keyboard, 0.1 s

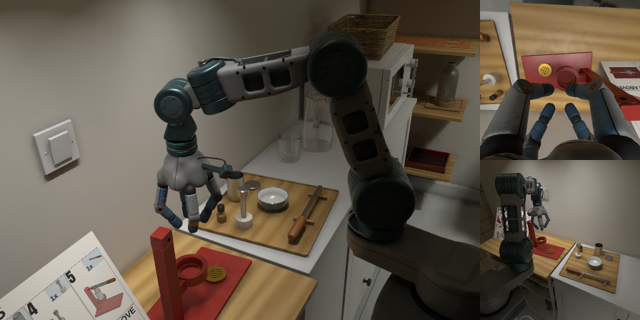R -129 520 744, -1 100 0, -96 -1 -29, 35, tips 0 -28 158, 26 0 158, 0 26 158, -26 0 158. Camera 740, -2 46 89, 100 4 0

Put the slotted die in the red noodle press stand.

> d4 f12 w6 e1 z33 thumb 0 -3 0
